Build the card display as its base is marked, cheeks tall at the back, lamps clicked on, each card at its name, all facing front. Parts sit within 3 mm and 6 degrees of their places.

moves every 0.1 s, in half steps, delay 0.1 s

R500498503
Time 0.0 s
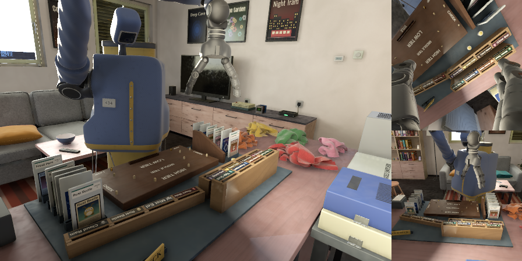C516 R518525468500600500600500507152t500408677i515590678m485590678e408435459

R497498500
R495498497 B499500502
R490498490500502500500 B499501505
R486498489500504500500 B498501508
R483498483500504500500 B498502510
R480498478500504500500 B497502512
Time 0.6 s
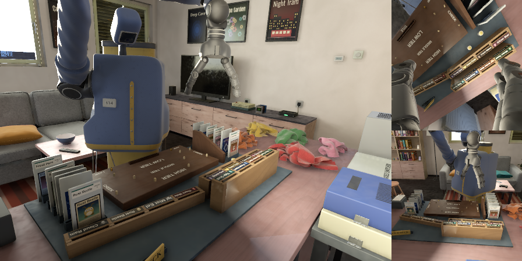C516 R518525468500600500600500507152t500408677i515590678m485590678e407436458

R476496473500506500500 B497502514
R472498471500508500500 B496502516
R469498468498508501500 B496503518
R468498464498508501500 B495503520
R466498461500508500500 B495503521
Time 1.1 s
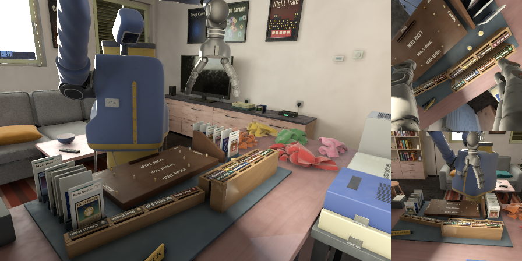C516 R518524468500600500600500507152t500408677i515590678m485590678e408436455

R462500459500508500500 B495503522
R459498456500508500500e458500477 B495503523
R459498456500510500500 B494503524
R458496454498510501500 B494504525
R458498454498510501500 B494504525
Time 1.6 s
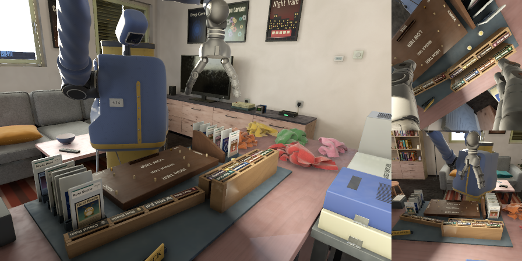C516 R518524468501600500600499507152t500408677i515590678m485590678e408437451

R461500455500510500500 B494504525
R459498453500510500500 B494504524
R459498456498510501500 B494503524
R462498459498508501500 B495503523
R463498461500508500500e462502482 B495503522
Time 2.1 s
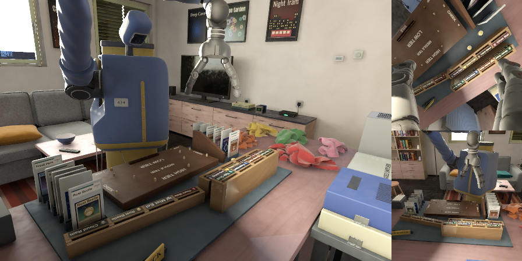C516 R518525468500600500600500507152t500408677i515590678m485590678e410438447

R466498461500508500500e462500482 B495503521
R468498464500508500500e468502482 B495503520
R472498469498508501500e472502484 B496503518
R476498473498506501500e474502487 B496503516
R478498476500506500500e477500488 B497502514
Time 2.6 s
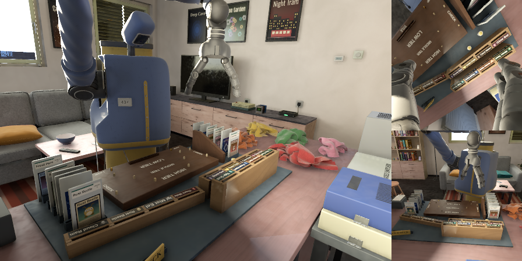C516 R518525468500600500600500507152t500408677i515590678m485590678e410438445

R482498481 B497501511
R485498484500504500500 B498501509
R488498489 B498501507
R495498494 B499501505
hold
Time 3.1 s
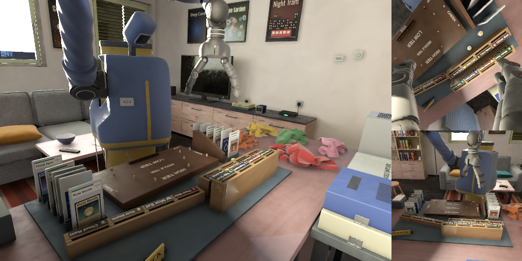C516 R518524468501600500600499507152t500408677i515590678m485590678e410438444

hold
hold
R498482501500498500500t500502500i500498500m500498500e493480516
R496472495500494500500t500511500i500489500m500489500e481456536
R484486477499480498500t500512500i500488500m500488500e465448539
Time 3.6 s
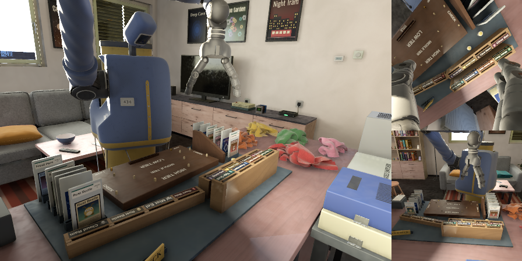C516 R518523468501600500600499509152t500410677i515589678m485589678e408434448

R472516456500462500500t500511499i500489499m500489499e454454532
R456542427500444500500t500508499i500490499m500490499e444470514
R448556411499432498500t500506500i500489500m500489500e444492488
R443562407499426498500t500506500i500488500m500488500e445510470
R444560409500426500500t500506500i500488500m500488500e452524459
